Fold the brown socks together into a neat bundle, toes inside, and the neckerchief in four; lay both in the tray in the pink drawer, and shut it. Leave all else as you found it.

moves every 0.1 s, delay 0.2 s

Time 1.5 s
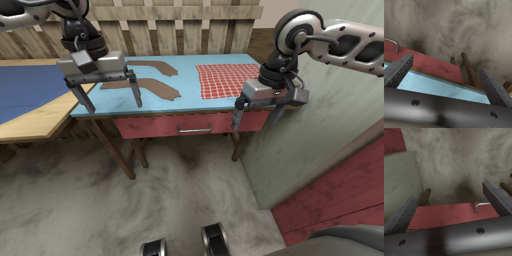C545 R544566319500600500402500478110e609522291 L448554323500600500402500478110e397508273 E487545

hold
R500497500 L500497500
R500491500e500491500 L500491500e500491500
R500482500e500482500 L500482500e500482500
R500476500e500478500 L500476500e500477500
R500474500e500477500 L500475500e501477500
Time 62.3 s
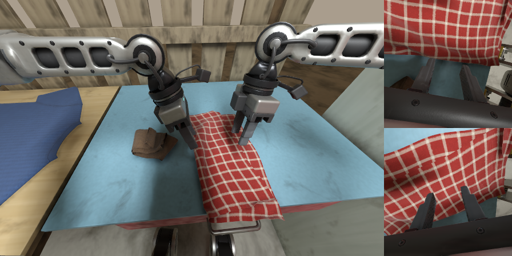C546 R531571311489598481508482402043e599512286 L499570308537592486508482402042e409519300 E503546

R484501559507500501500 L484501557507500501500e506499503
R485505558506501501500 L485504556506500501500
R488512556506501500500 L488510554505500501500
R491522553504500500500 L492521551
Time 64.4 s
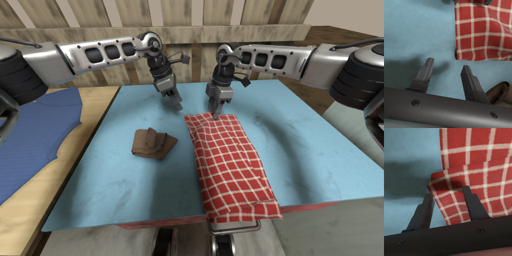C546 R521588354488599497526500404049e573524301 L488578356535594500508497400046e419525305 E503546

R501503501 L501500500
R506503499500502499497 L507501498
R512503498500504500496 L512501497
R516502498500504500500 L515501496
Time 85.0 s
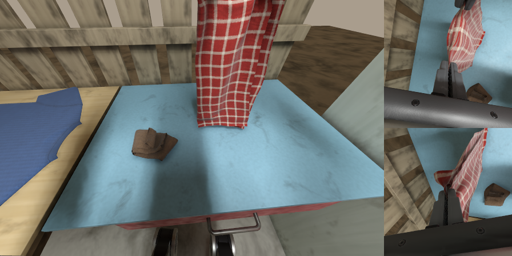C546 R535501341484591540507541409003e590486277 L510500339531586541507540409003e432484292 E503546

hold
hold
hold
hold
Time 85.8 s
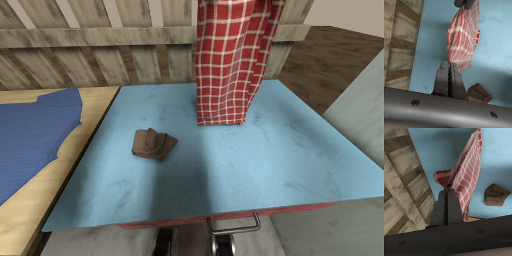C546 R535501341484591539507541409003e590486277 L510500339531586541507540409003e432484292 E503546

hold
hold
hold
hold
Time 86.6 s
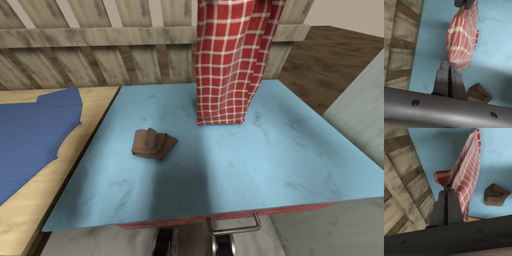C546 R535501341484591540507541409003e590486277 L510500339531586541507540409003e432484292 E503546

R502513471497500500500 L502513471498501497500
R503513462496500499500 L503512462496501497500
R504511459494500499500 L504510459494501498500
R504512458492500499500 L503513459492500499500e493497495
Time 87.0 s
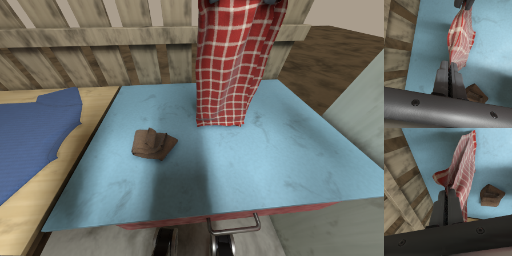C546 R536504335484591537507539408003e594487274 L510503333533586539508539408003e429485292 E503546

R504515458490500499500 L503516458490500500500
R504520460489499499500 L504520459489500500500
R503525462488498499500 L503525462488500499500
R503532464488497499500 L503532465488500499500
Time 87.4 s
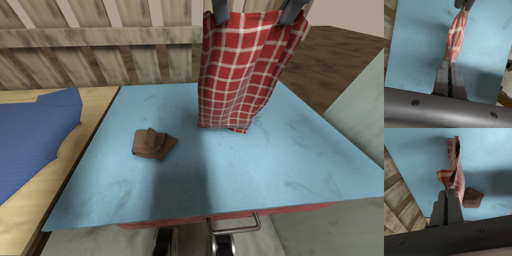C546 R537509317486595527508529405003e601488269 L512509315535589530508529405003e425484291 E503546

R502537466488496499500 L503537467488500499500
R503539468488495499500 L503539468488500499500
R503540469488495499500e512514495 L502540468488500499500e496513508
R503540468489495499500 L503540468488500499500e498514508
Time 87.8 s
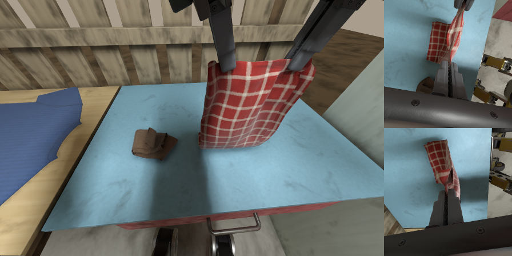C546 R538523301487599510512512401003e607494267 L513522299536592514508512401003e423488293 E503546

R503539468489495499500 L503540468488500499500e500515509
R503539469488495499500 L503540468488501499500e502517511
R503537471489496499500 L502537470488501499500e503517510
R502523481 L501522482493500499500
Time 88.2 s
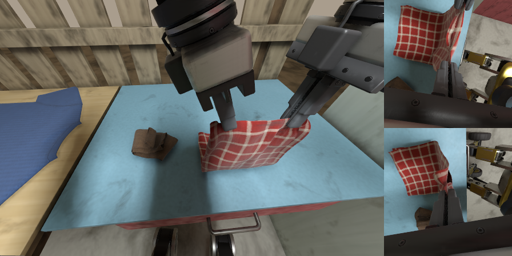C546 R540540287488599493520495402003e612500265 L514539285538593498509494401003e422494297 E503546

R500507494498499500500 L500507494
hold
L500500501499500500500
hold
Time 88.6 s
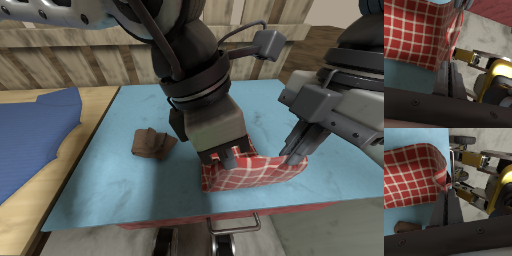C546 R540551279489598482523485404003e614504265 L515550277539591487508483402003e423499299 E503546

hold
hold
hold
hold
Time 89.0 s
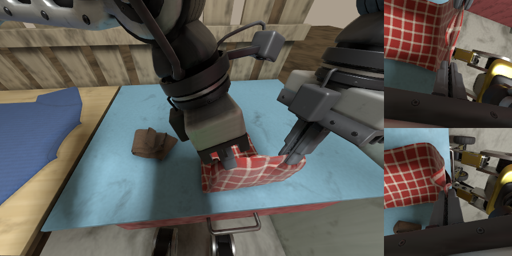C546 R540550279489598482523485404003e614504266 L515550277539591487508482402003e423499299 E503546

hold
R501509519500504499500 L501509519501500501500
R502518538500508499500 L502518538501500502500
R502522546500508499500 L502522546501500502500
R502523544501508499500 L502523543502500502500
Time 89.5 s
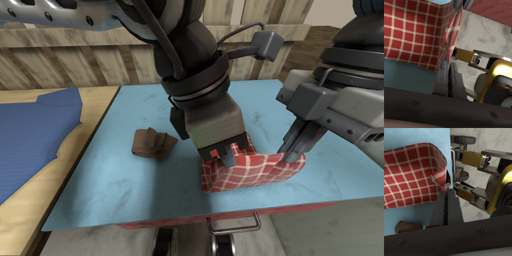C546 R540552282489598483521485403003e613505267 L515551280538592488508483402003e423500300 E503546

R500525541503506499500 L500525540504500502500
R499527539505503500500 L498527539505500501500
R497529537507501500500 L497528537506499501500e501511504
R497530535508500500500 L497529535507499501500e501509503
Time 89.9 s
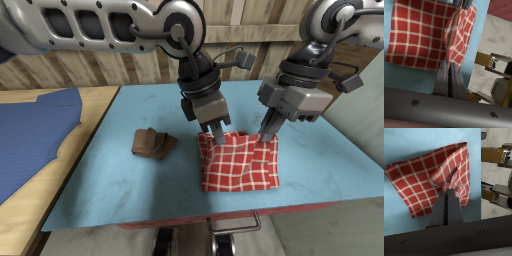C546 R541562301489598485510486402003e610509274 L516561299535593490508486401003e424508303 E503546

R497527532507500501500 L497527531507500500500
R497524529505500501500 L497525527505500500500
R497522525504500500500 L498522525504499501500
R498519521504500500500e493505508 L499519522503500500500
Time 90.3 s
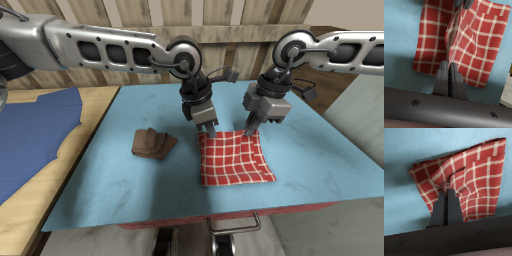C546 R540575316488599494509495401003e606514280 L514574314535594498509495401003e424514305 E503546

R499511513 L499511513502500500500
R499503505501500500540 L499503504501500500540
R500499500500500500540 L500498500501500500540
R500498499500500500540 L500497499500500500540
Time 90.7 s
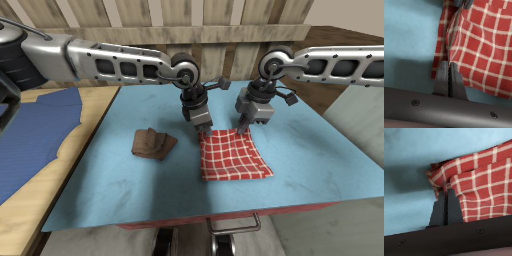C546 R539582325488599499510500400003e603517283 L514582323534594502509499400003e425518306 E503546

R500498500500500500526 L500497499500500500526
R500498500 L500498500
hold
R500499500
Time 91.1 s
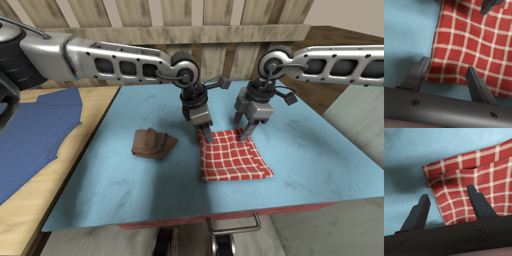C546 R539582325488599498510500400065e603517284 L514581323534594503509500400065e425518306 E503546

hold
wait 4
R500500499
hold
hold
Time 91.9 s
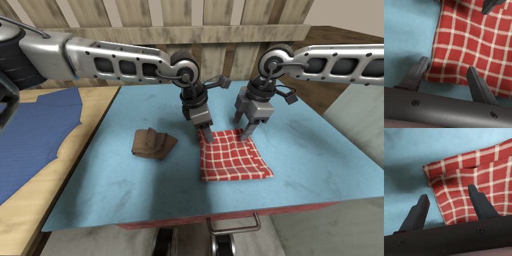C546 R539582325488599498510500400065e603517284 L514581323534594503509500400065e425518306 E503546

hold
R505477500 L489479497
R511457499 L477460493500500502500
R519461495501500498500 L464462483500500506500
R527477493501501497500 L456477473499500509500
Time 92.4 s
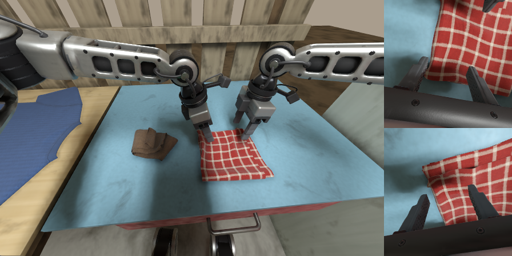C546 R540578325488599498509499400065e603515282 L512578322534594503509500400065e423516305 E503546

R531485491500501496500 L451486469498500511500
R532487490500500496500 L449488467498500511500e469485477
R532488490500500496500 L448488466498500512500e469486475
R532488490500500496500 L448488465498501512500e470490474
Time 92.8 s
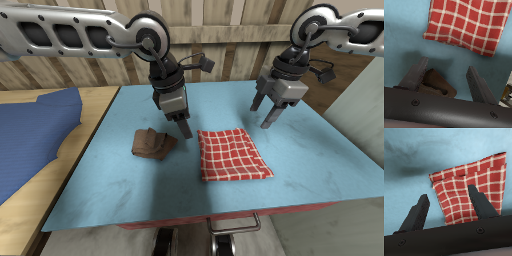C546 R551565322492600500509500400065e609511275 L494565313523597503509500400065e410508298 E503546

R533488490500500496500 L448488466498501512500e470493472
R531489491500501496500 L451489468499500511500
R519494495500501497500 L469493480499500508500
R506498499 L489498493
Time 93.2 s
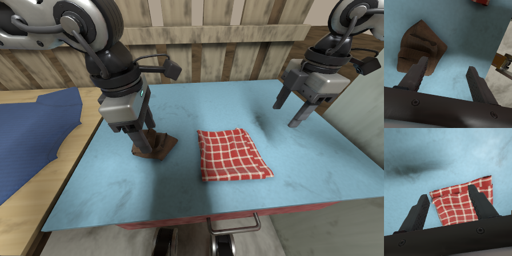C546 R565560318497600500509500400065e616511266 L471560298507600501508500400065e397503286 E503546

hold
hold
B499500500
B493500501
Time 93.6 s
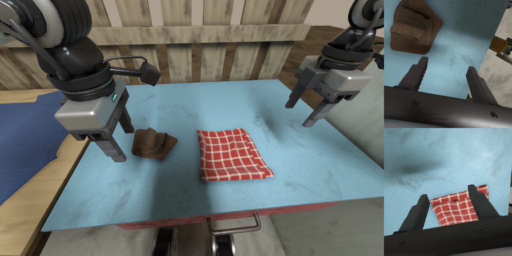C546 R570558316500600500508500400065e618511263 L463558293500600500508500400065e392503281 E503546

B483500501
B471500501
B459500502
L500499499 B450500503
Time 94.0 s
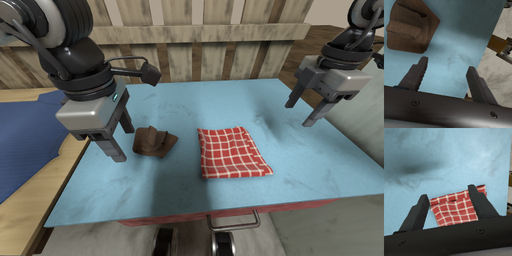C546 R570558316500600500508500400065e618511263 L463558293500600500508500400065e392503281 E503546

B443500503
B439500503
B436500504
B436499504
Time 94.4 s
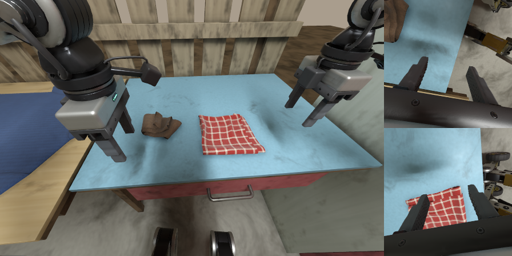C546 R570558316500600500508500400065e618511263 L464558293500600500508500400065e392503282 E503546

B439499503
R500500500 B444500503
B452500503
B461500502
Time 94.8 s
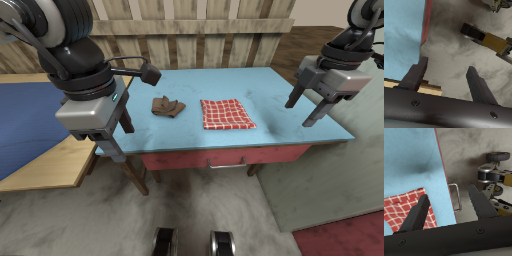C546 R570558317500600500508500400065e618512264 L464558293500600500508500400065e392503282 E503546

B471500502
B483500501
hold
hold
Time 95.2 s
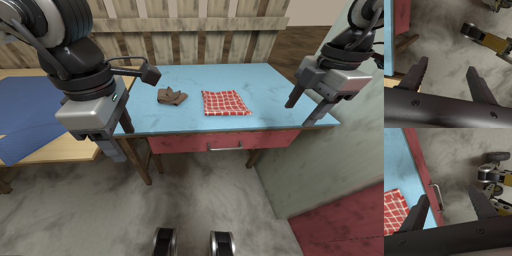C546 R569558317500600500508500400065e618511264 L463558293500600500508500400065e392503282 E503546

hold
hold
hold
hold
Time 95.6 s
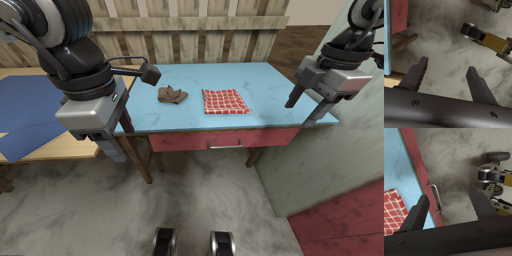C546 R569558316500600500508500400065e618511263 L463558293500600500508500400065e392503282 E503546

L523512507508500501494
L545524514517501501488
L555528516520501501500
L554528516520501501482
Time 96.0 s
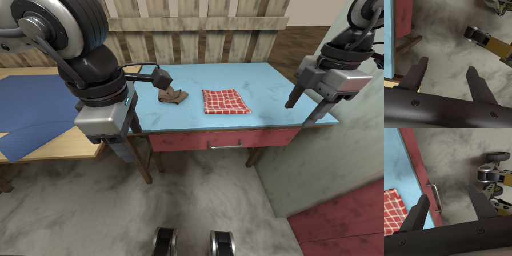C546 R570558316500600500508500400065e618511264 L470561295499600508508508401065e396502285 E503546

L554527516520501501500e577491527
L555527516520501501494e581496519
L555526516521501500500
L555526516521501500495
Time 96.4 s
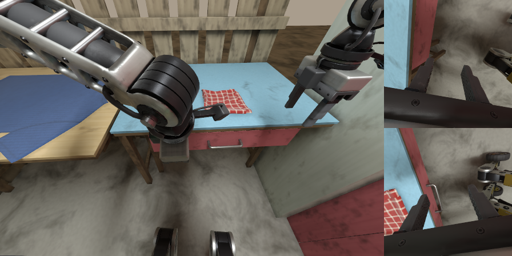C546 R569558316500600500508500400065e618511263 L493573302497593537506537407040e426497299 E503546

L554526516521501501500
L552527517520501501496
L543530520516501500500e551539496
L532535524512501499500e528556504
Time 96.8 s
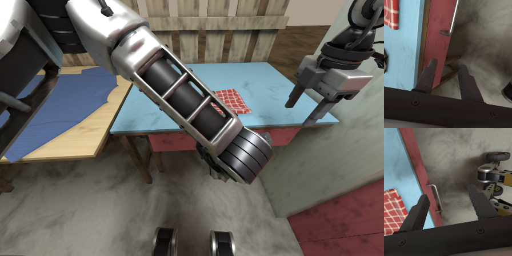C546 R569558316500600500508500400065e618511263 L517585309496577563504563423032e461502302 E503546

L517542529507500499500e503565511
Re500500500 L505547533503500500500e488565511
L498543533e484551507
L497535529e490533502
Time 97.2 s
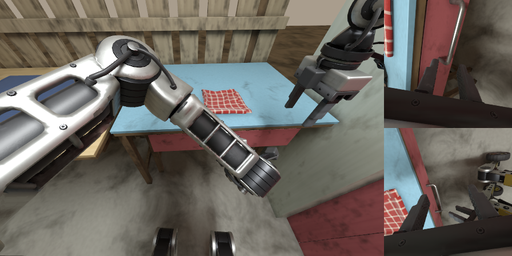C546 R569558316500600500508500400065e618511263 L528601319496568574504574433032e474523303 E503546

L497528526
L498522523
L498512514
hold
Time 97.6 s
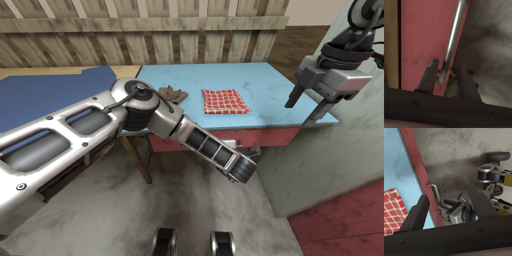C546 R569558316500600500508500400065e618511263 L528616332496567574503574433032e470540304 E503546

L500500500
hold
L500500500500500500484
hold
hold
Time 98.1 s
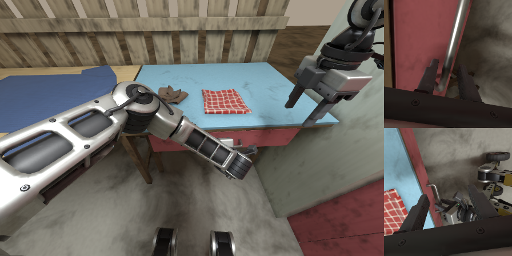C546 R569558316500600500508500400065e618511263 L527618334496567574503574433032e470542304 E503546

hold
L500502499500500500484
hold
hold
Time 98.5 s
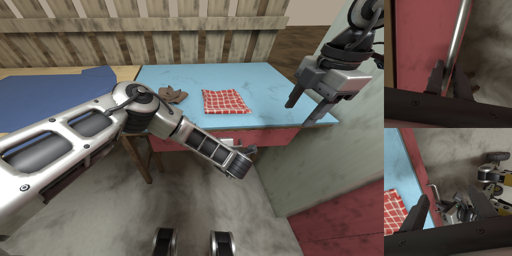C546 R569558316500600500508500400065e618511263 L527617334496567574503574433016e470541304 E503546

hold
L500503496
L501503488
L501503479
L502504466495501500500
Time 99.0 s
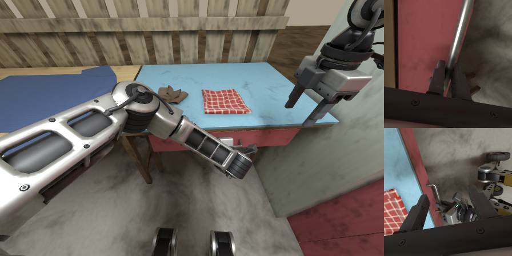C546 R569558316500600500508500400065e618511263 L527617335496566575504575434012e470541304 E503546

L502504458491501500500
L503505450486501500500
L503506444481501500500
L503506440478501500500
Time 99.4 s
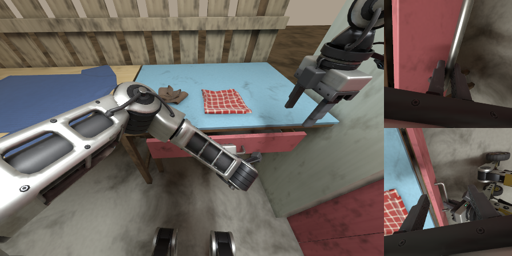C546 R569558316500600500508500400065e618511263 L528617323496570571504571430012e471542303 E503546

L503506439478501499500
L503506438478501499500
L503507438478501500500
L503507439478501500500
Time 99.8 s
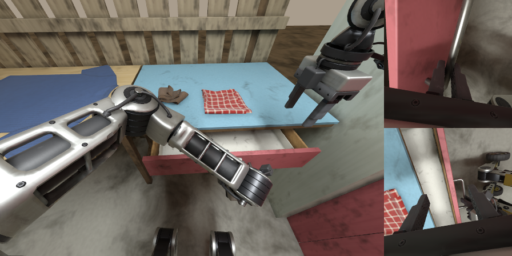C546 R569558316500600500508500400065e618511263 L529617302498586550506550414012e470543303 E503546

L503507439477501499500
L502507441478501499500
L502506445480501499500
L502506453483501499500
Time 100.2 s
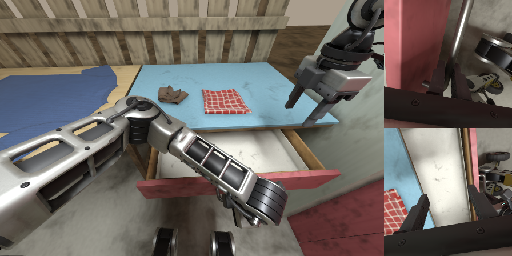C546 R570558316500600500508500400065e618511263 L530618280499597524506524403012e470548302 E503546

L501505462486502500500
L500505475491501500500
L500504486495501500510
L499504492
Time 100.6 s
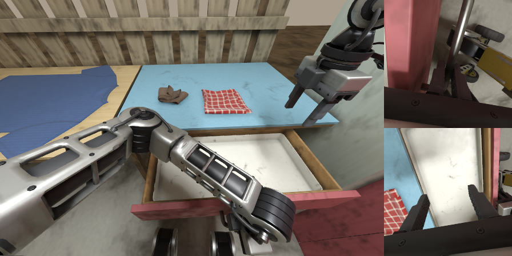C546 R570558316500600500508500400065e618511263 L531618264500600505506505400012e471554300 E503546

L499504496498501500511
L499502502
L500500505
L500500503
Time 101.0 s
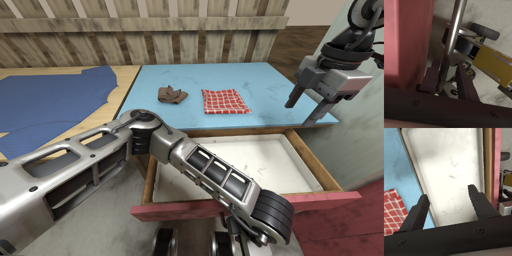C546 R570558316500600500508500400065e618511263 L531619263500600502505502400028e471555300 E503546

hold
L500500501
hold
hold
hold
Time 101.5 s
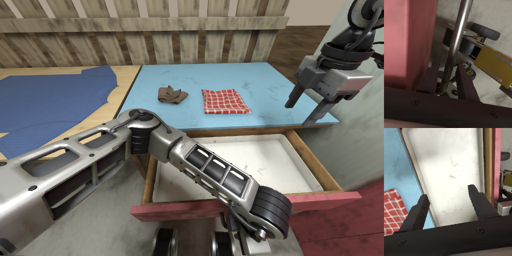C546 R569558316500600500508500400065e618511263 L531619264500600502505502400028e470555300 E503546

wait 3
L500474501
L500447501
L499438500
L497441503500499500500
L489452514501493498500
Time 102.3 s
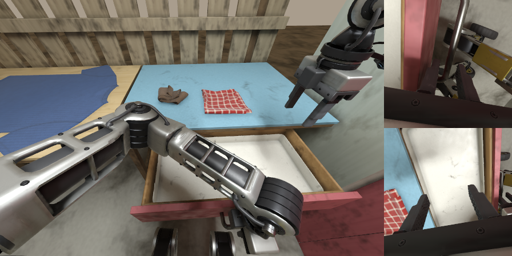C546 R569558316500600500508500400065e618511263 L531608264500600502505502400028e470549302 E503546

L479464528502486497500
L470475539503480495500
L466481546503477494500
L464484548503475493500
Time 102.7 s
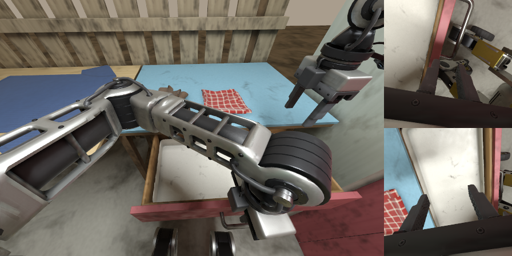C546 R569558316500600500508500400065e618511263 L526587271503600504516503401028e463539306 E503546

L464484549503475493500
L464484549504476494500
L464485549504476494503
L466487551503477494500
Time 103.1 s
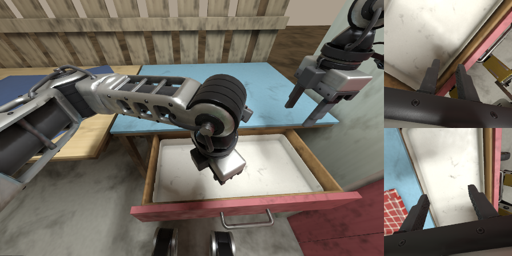C546 R569558316500600500508500400065e618511263 L511579291511599511551504414028e438537309 E503546

L469488553503478495509
L472491555503479495500
L473492556504480495507
L474494557503481495500
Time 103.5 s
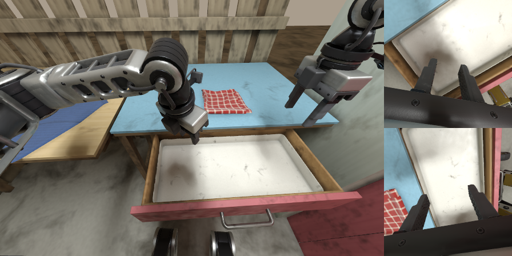C546 R570558316500600500508500400065e618511263 L496573314515597520578501437037e418535305 E503546

L476494558503481495506
L477495559503482495500
L476495559503482495507
L476495559504481495500
